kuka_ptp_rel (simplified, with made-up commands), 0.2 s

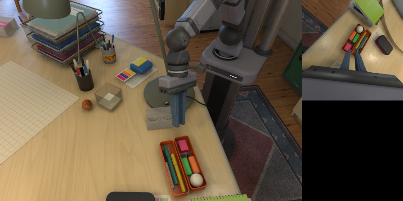R joints 7 22 91 26 50 84, 588 33 124, 34 30 -89, 92 -30 25, 17. Torso joints 641. Camera 1025 222 732, -56 -39 -73, -57 82 0

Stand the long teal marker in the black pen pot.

PTP_REL {A1 -0.48, A2 5.36, A3 -3.39, A4 1.82, A5 -3.37, A6 9.74}
